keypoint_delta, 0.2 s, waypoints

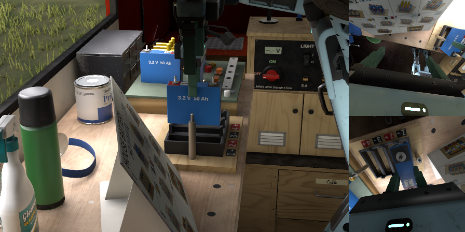R 41 479 1316, 0 100 0, -17 0 -99, 36. L 33 324 1060, 0 100 0, 17 0 99, 110. Base. Camera 669, -1 39 92, 100 2 0

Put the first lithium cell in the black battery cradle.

R501505499494500466506501536 L501500500
